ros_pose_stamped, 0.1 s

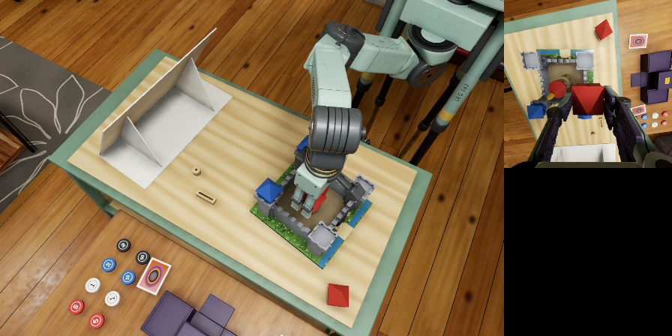R 804 1 282, 0 0 -100, 100 -5 0, 48. Base. Camera 1124 99 985, -38 -29 -88, -61 79 0
pose: {position: {x: 0.8039, y: 0.0008, z: 0.2825}, orientation: {x: 0.724, y: 0.690, z: 0.000, w: 0.003}}
gripper: {position: 0.0485}
base: {forward: 0.0000, left: 0.0000, turn_left: 0.000}

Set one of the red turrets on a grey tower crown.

pose: {position: {x: 0.8034, y: 0.0010, z: 0.2833}, orientation: {x: 0.724, y: 0.690, z: 0.000, w: 0.002}}
gripper: {position: 0.0376}
base: {forward: -0.0025, left: 0.0232, turn_left: 0.000}
